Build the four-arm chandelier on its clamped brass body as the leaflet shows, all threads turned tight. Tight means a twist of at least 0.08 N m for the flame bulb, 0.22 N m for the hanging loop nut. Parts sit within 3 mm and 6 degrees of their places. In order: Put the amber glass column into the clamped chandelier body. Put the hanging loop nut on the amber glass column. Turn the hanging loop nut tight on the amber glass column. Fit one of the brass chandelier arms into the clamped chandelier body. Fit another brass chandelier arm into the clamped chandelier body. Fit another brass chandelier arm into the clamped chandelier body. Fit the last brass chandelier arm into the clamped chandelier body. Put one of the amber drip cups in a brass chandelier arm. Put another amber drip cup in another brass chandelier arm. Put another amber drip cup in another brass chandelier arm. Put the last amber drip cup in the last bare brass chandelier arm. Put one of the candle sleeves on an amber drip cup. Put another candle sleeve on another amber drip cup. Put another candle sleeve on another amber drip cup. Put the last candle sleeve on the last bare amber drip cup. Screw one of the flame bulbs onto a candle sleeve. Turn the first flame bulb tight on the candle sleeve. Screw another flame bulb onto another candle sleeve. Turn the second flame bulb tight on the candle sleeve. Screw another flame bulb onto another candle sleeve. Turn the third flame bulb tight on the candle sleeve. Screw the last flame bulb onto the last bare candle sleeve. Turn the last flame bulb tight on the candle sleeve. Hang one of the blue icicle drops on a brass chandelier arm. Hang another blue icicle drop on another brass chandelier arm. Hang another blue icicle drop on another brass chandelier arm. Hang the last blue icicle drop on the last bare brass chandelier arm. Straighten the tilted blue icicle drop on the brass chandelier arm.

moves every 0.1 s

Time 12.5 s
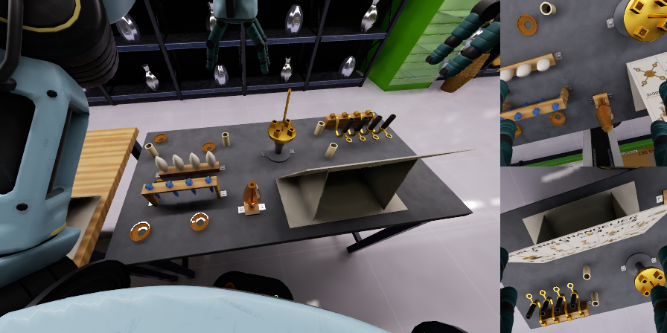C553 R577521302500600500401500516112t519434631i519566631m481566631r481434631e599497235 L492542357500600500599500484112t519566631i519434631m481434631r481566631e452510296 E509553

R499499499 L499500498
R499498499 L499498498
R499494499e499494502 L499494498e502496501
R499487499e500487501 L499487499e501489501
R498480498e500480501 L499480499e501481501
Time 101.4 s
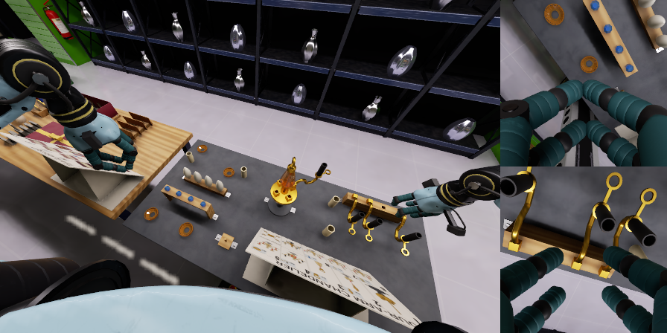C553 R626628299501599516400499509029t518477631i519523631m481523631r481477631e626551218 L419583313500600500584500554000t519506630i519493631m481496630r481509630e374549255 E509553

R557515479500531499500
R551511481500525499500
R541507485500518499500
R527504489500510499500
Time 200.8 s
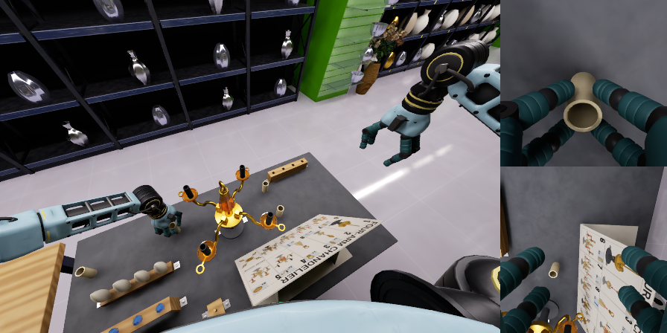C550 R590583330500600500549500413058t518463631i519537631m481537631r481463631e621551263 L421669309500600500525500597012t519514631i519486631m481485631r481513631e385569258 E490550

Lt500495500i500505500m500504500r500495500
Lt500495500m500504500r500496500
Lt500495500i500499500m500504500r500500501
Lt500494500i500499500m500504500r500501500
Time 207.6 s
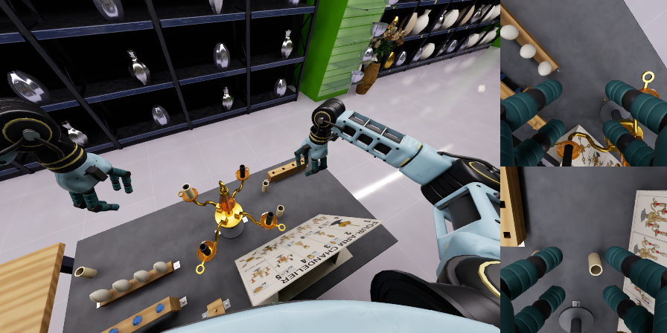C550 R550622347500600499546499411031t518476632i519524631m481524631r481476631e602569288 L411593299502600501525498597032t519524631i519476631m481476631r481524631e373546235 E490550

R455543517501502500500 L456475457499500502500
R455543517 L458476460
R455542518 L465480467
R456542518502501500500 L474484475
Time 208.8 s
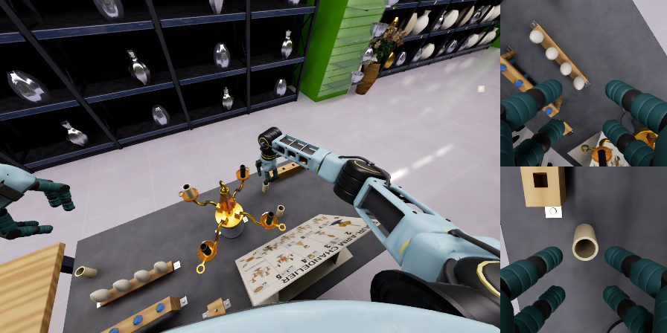C550 R518654360500600500543500410031t518476632i519524631m481524631r481476631e564582302 L394583283500600500525500597032t519524631i519476631m481476631r481524631e372550213 E490550

hold
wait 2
R502499499
L502499499
R502499500
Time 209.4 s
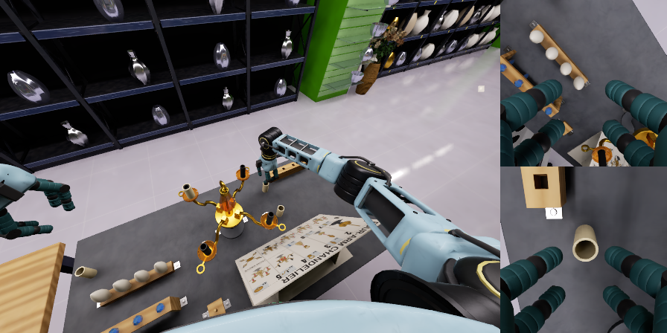C550 R518654360500600500543500410031t518476632i519524631m481524631r481476631e565582302 L394583284500600500525500597032t519524631i519476631m481476631r481524631e372550213 E490550

hold
L502499499
hold
hold
R502511497t500506500i500495500m500495500r500506500
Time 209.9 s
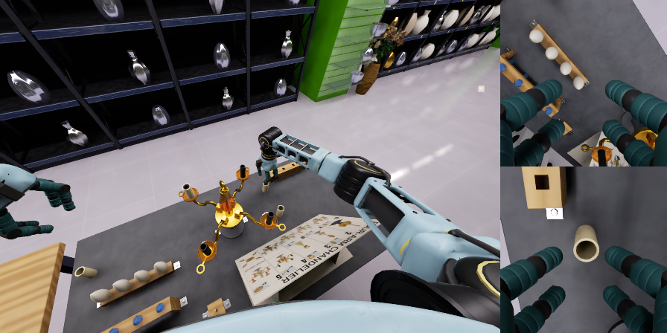C550 R518654361500600500543500410031t518477632i519524631m481524631r481476631e565582302 L395583284500600500525500597032t519524631i519476631m481476631r481524631e372550214 E490550

R502523496
R502532496i500495500m500495500
R501533497t500503499i500496499m500496499r500504499
R501527498t500500499i500498500m500498500r500501500
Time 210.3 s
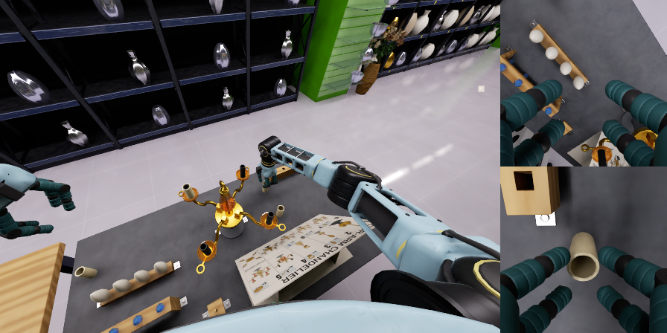C550 R518665360500600499543499410019t518483631i519518631m481519631r481482631e561585300 L395583284500600500525500597032t519524631i519476631m481476631r481524631e372550214 E490550

R501520499
R501510499t500499500
R501504499
hold
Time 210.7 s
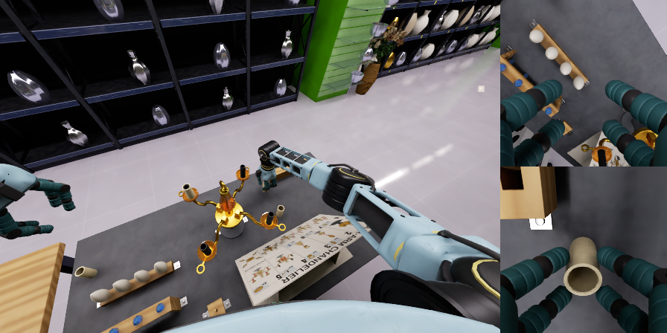C550 R518669360500600500543500410020t518482631i519518631m481518631r481482631e558587300 L395583284500600500525500597032t519524631i519476631m481476631r481524631e372550214 E490550

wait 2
Rt500504500i500495500m500495500r500505500
hold
Rt500504500m500495500r500505500
Rt500504500i500495500m500495500r500505500
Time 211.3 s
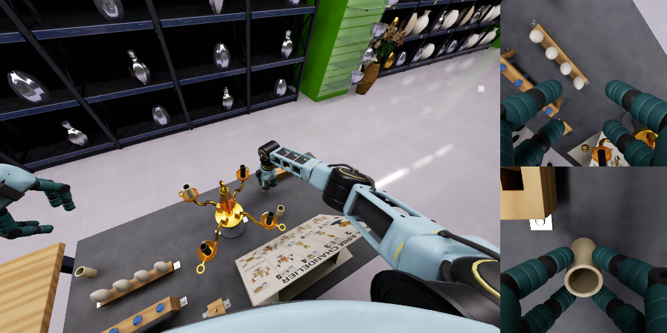C550 R518669360500600500543500410012t518485631i519514631m481514631r481486631e558587300 L395583284500600500525500597032t519524631i519476631m481476631r481524631e372550214 E490550

Rt500504500i500495500m500495500r500505500
Rt500504500i500495500m500495500r500505500
Rt500504500i500498500m500495500r500503500
Rt500501500i500497499m500497499r500504499
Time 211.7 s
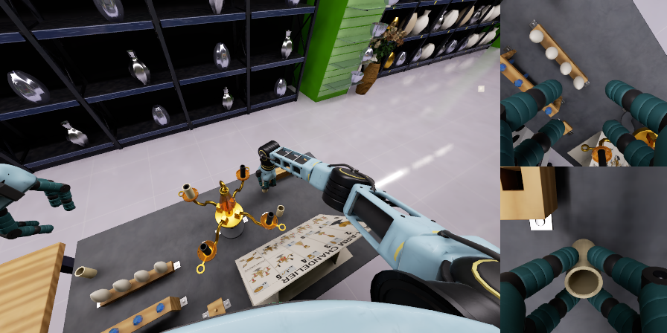C550 R518669360500600500543500410005t518489631i519511632m481510632r481490632e558587300 L395583284500600500525500597032t519524631i519476631m481476631r481524631e372550214 E490550

Rt500504498i500492496m500493496r500509496
Rt500507496i500487494m500488494r500513493
R501492499i500487494m500488494r500513493
R501479499m500491496r500510495
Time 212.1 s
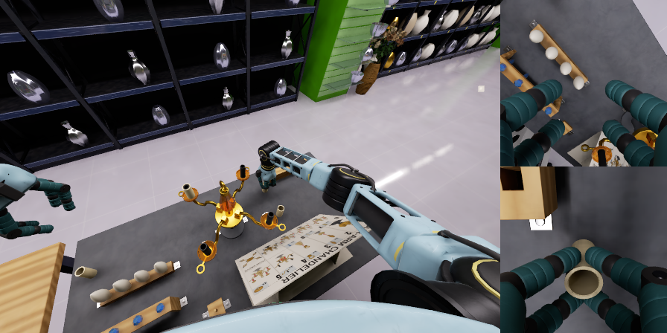C550 R518668360500600500543500410002t519491630i519509630m481506629r481494629e558587300 L395583284500600500525500597032t519524631i519476631m481476631r481524631e372550214 E490550

R500463499m500493497r500507497
R498449498m500496499r500504499
R496440497499500501500t500507497m500497499
R495435497
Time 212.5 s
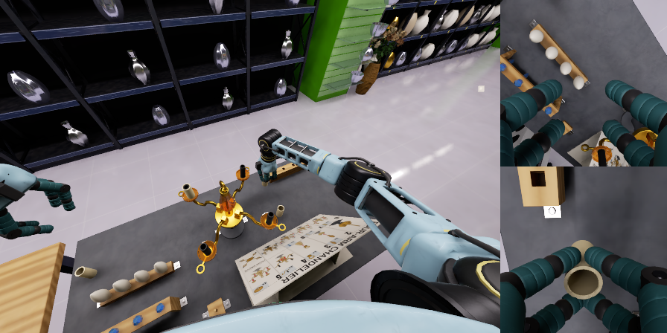C550 R517652360500600501543501410002t519491630i519509630m481504629r481496629e566582302 L395583284500600500525500597032t519524631i519476631m481476631r481524631e372550214 E490550

R493434496
R490434496
R487435495498500500500
R484436494
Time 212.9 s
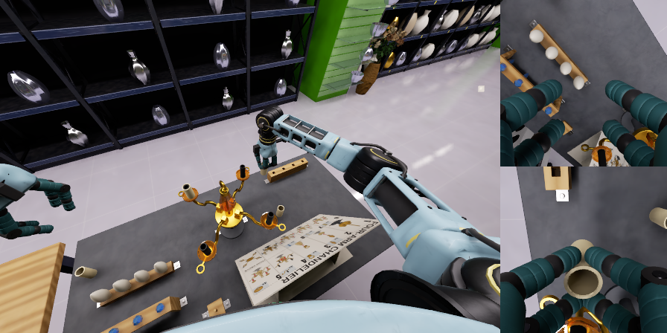C550 R514629359499600500543500410002t519491630i519509630m481504629r481496629e569574305 L395583284500600500525500597032t519524631i519476631m481476631r481524631e372550214 E490550

R480437493
R474440491
R467448487
R458460482498500500500
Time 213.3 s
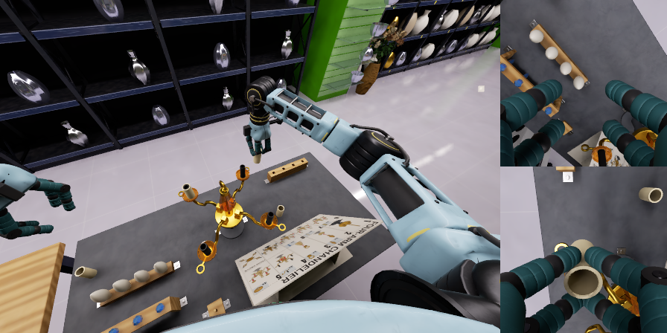C550 R505608356499600499543500410002t519491630i519509630m481504629r481496629e563565308 L395583284500600500525500597032t519524631i519476631m481476631r481524631e372550214 E490550

R456475480
R461490481
R473499486
R487502492500500501500
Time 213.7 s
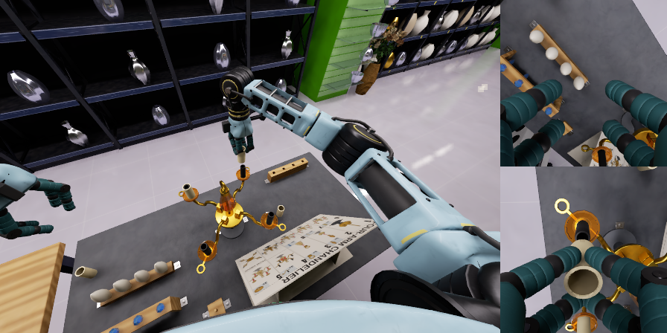C550 R491602350500600498543498410002t519491630i519509630m481504629r481496629e553562309 L395583284500600500525500597032t519524631i519476631m481476631r481524631e372550214 E490550

Rt499507497i501488494m501497499r501504498
hold
hold
hold
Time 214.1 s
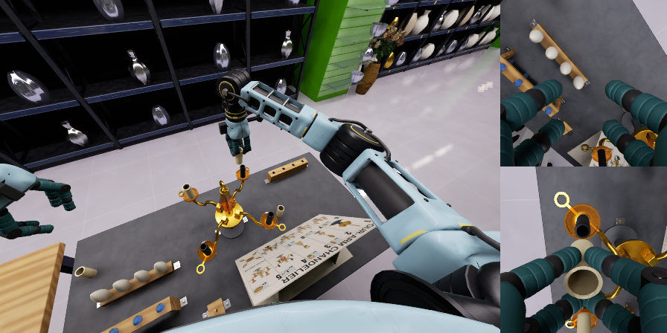C550 R489602349499600498543498410001t519491630i519508630m481504629r481496629e552563308 L395583284500600500525500597032t519524631i519476631m481476631r481524631e372550214 E490550

R506506502500500499500
R511513504499500498500
R512517504
R508518502i501487494m501497499r501503499
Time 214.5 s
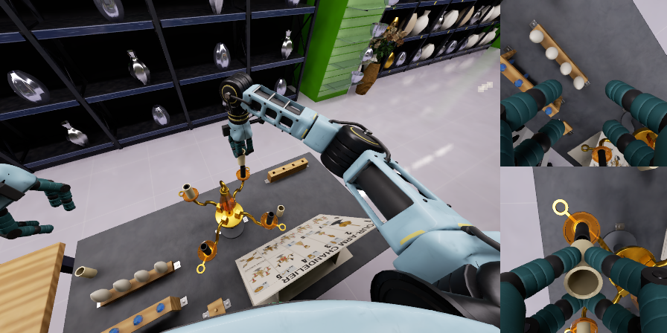C550 R492606351501600497543497410001t519491630i519508630m481504629r481496629e553564308 L395583284500600500525500597032t519524631i519476631m481476631r481524631e372550214 E490550

R504517500
R502518499
R501523498
R501529498i501487494m501498499r501504499
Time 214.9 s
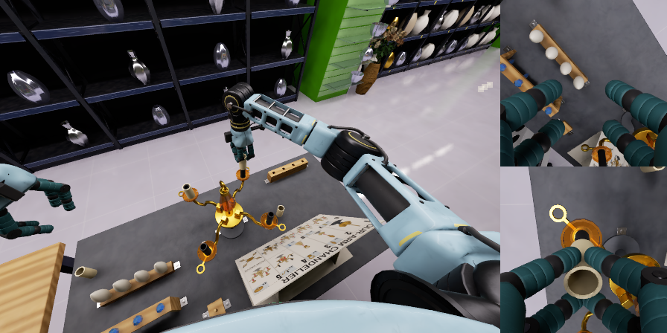C550 R492613351501600497543497410001t519491630i519508630m481504629r481496629e554567308 L395583284500600500525500597032t519524631i519476631m481476631r481524631e372550214 E490550

R501531498i501487494m501498499r501504499
R501529498i501487493m501498498r501503498
R501521499i501487493m501497498r501503498
R501514499i501487493m501497498r501503498
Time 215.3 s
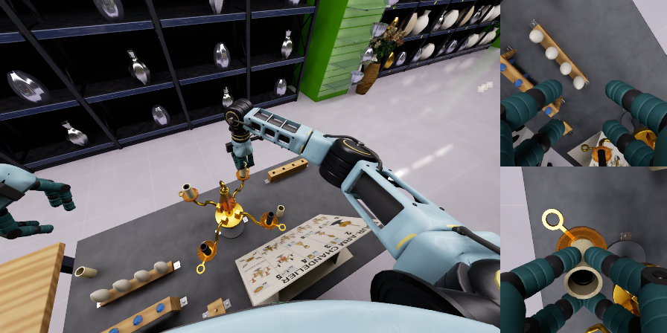C550 R492624350501600496543496410001t519491630i519508630m481504629r481496629e553571307 L395583284500600500525500597032t519524631i519476631m481476631r481524631e372550214 E490550

Ri501487494m501498499r501503499
R502502498i501487494m501498499r501503499
Ri501487494m501498499r501503499
Ri501487494m501498499r501503499
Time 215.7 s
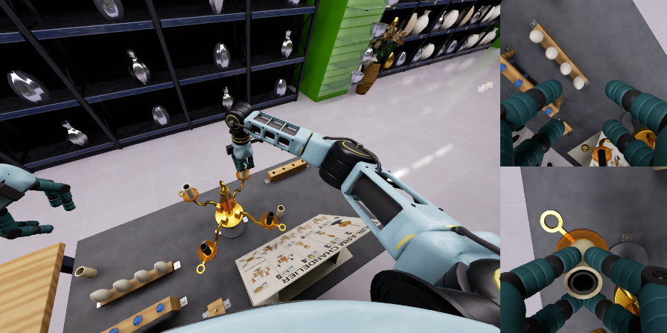C550 R492625351501600497543497410001t519491630i519508630m481504629r481496629e554572306 L395583284500600500525500597032t519524631i519476631m481476631r481524631e372550214 E490550

Ri501487494m501498500r501503499
R501500499t499506497i501490495m501498499r501502499
Rt500502500i500497499m500499500r500501500
Rt500499500i500501500m500501500r500499500
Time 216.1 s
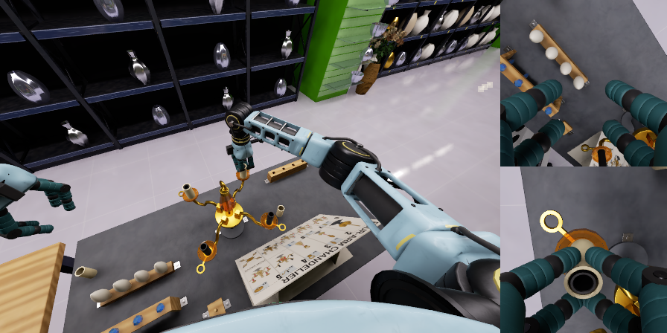C550 R492625351501600497543497410003t519490630i519509630m481504629r481496630e554572306 L395583284500600500525500597032t519524631i519476631m481476631r481524631e372550214 E490550

Rt500497500i500503500m500503500r500497500
Rt500495500i500504500m500506500r500494500
Rt500485500i500514500m500520501r500480501
Rt499484501i500516500m500524502r500477501
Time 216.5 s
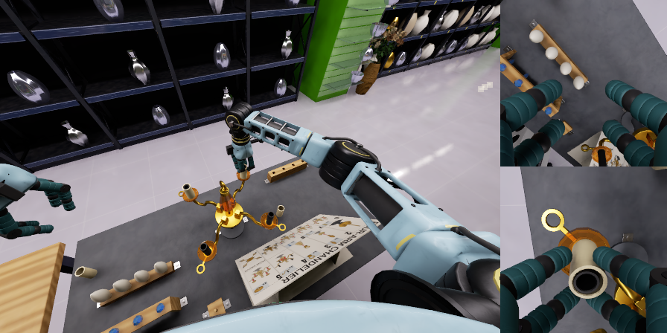C550 R492625350501600497543497410021t519480630i519518631m481514630r481485630e554572306 L395583284500600500525500597032t519524631i519476631m481476631r481524631e372550214 E490550

Rt499492501i500515500m500524501r500484501
Ri500505500m500508500r500494500
Rt500502500i500499500m500499500r500500501
hold
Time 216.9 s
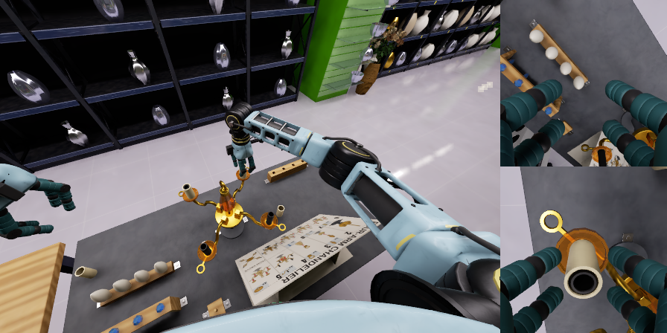C550 R492625351501600497543497410034t518476631i519526631m481527630r481475631e554572306 L395583284500600500525500597032t519524631i519476631m481476631r481524631e372550214 E490550

R501499499
R501497499r500501500
R502487499
R505476497
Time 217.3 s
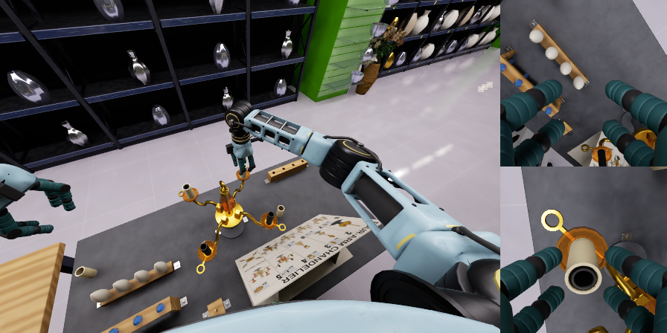C550 R492623350501600497543497410032t518476631i519524631m481525631r481476631e554571306 L395583284500600500525500597032t519524631i519476631m481476631r481524631e372550214 E490550

R519470490
R535474482
R548493474500500500500
R552514471500500500500e555517485
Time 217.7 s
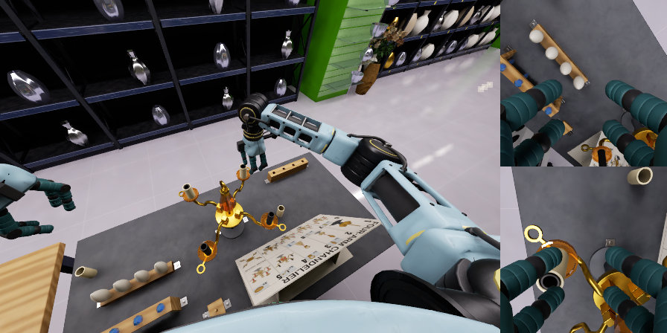C550 R504617344501600498543498410032t518476631i519524631m481525631r481476631e567570306 L395583284500600500525500597032t519524631i519476631m481476631r481524631e372550214 E490550

R550532472500500500500
R545544474500500500500
R540551476500500500500
R536554478
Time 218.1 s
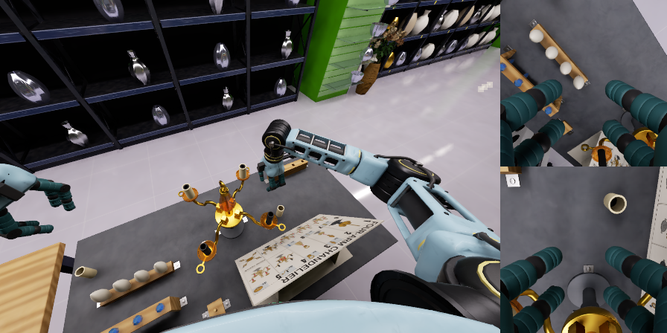C550 R519632335500600499543499410032t518476631i519524631m481525631r481476631e584578298 L395583284500600500525500597032t519524631i519476631m481476631r481524631e372550214 E490550

R534554480501500500500
R532553481 L501499499
R527544484
R521533488
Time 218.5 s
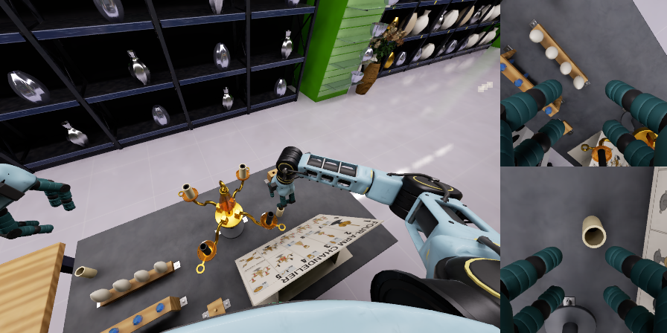C550 R530650329500600500543500410032t518476631i519524631m481525631r481476631e593582290 L395583284500600500525500597032t519524631i519476631m481476631r481524631e372550214 E490550

R512519493
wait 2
R501500499
hold
R501501499t500505500i500496500m500496500r500505500
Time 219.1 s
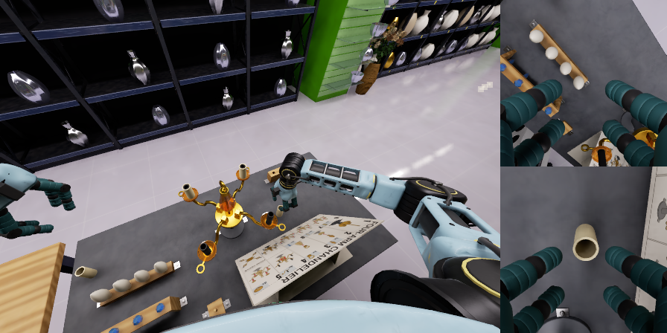C550 R532654328500600500543500410032t518476631i519524631m481525631r481476631e595583288 L395583284500600500525500597032t519524631i519476631m481476631r481524631e372550214 E490550

R502511498
R502522498500499500500t500505500i500496500r500505500
R502531498i500496500m500496500r500503500
R501532499t500502500r500504499
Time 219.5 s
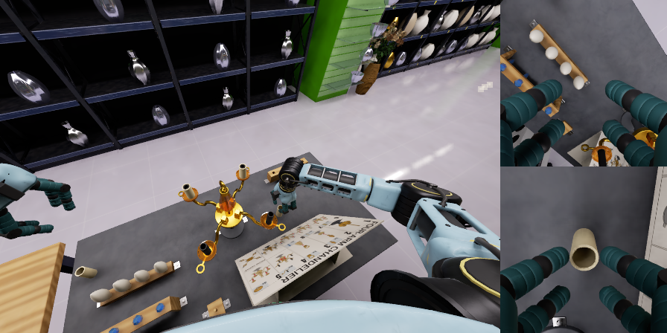C550 R532660328500600500543499410022t518482631i519520631m481520631r481481631e594585288 L395583284500600500525500597032t519524631i519476631m481476631r481524631e372550214 E490550

R501527499t500505498i500492498m500492498r500509497
R501520499t500501500i500499500m500499500r500503499
R501511498t500499501m500500501r500498501
Rt500497501
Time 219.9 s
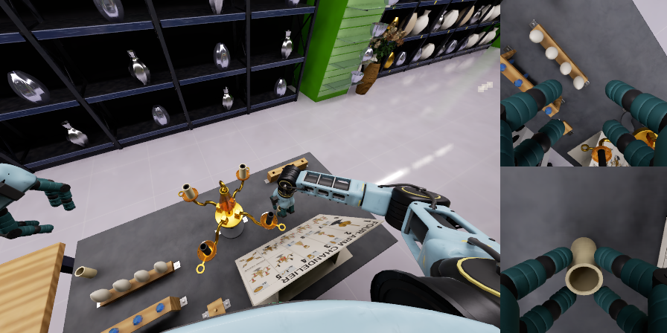C550 R532669328500600500543499410017t518484631i519516630m481517630r481485630e592588287 L395583284500600500525500597032t519524631i519476631m481476631r481524631e372550214 E490550

hold
hold
hold
Rt500505500i500496501m500495500r500505500
hold
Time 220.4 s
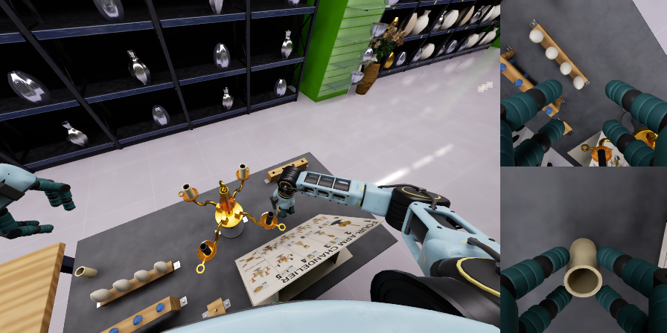C550 R532669328500600500544500410018t518483631i519517631m481517631r481483631e592588287 L395583284500600500525500597032t519524631i519476631m481476631r481524631e372550214 E490550

Rt500505500i500496500m500495500r500505500
Rt500505500i500495500m500495500r500505500
Rt500505500i500494500m500495500r500505500
Rt500505500m500495500r500505500
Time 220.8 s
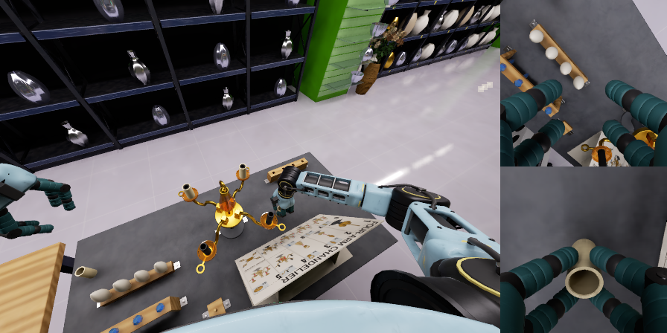C550 R532669328500600500544500410006t518489631i519512631m481511631r481489631e592588287 L395583284500600500525500597032t519524631i519476631m481476631r481524631e372550214 E490550

Rt501500500i500499500m500499500r500506500
Rt500502499i500496498m500496498r500504498
Rt500505498i500490496m500491496r500508496
Rt500506497i500489495m500489495r500508495
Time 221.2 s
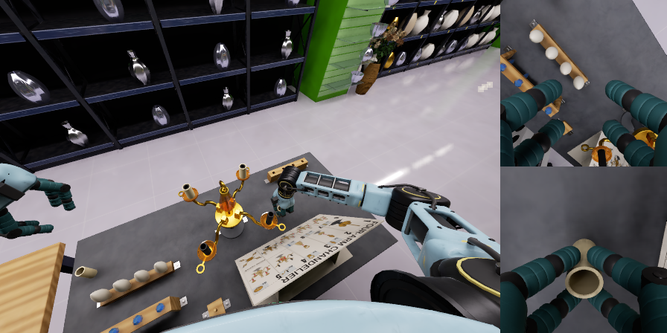C550 R532669328500600500543500410003t519491631i519510631m481510631r481492631e592588287 L395583284500600500525500597032t519524631i519476631m481476631r481524631e372550214 E490550

R500492499i500491496m500491496r500508496
R500480499
R497464498m500492497r500508497
R494450495t499505499i500492497
